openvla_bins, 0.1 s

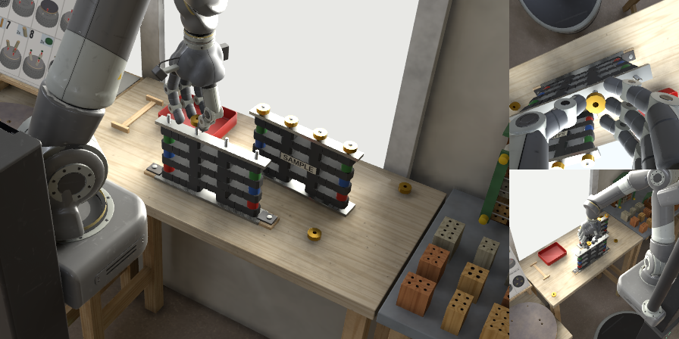R -116 -110 1591, -6 75 65, -57 -57 60, 25, tips 0 -23 175, 30 21 177, 0 25 178, -30 20 177. Base. Camera 1975, 6 -77 -63

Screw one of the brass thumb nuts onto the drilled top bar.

128 130 129 128 128 128 16 128 128 128 128 128 128 128 128 128 128 128 128 128 128 128
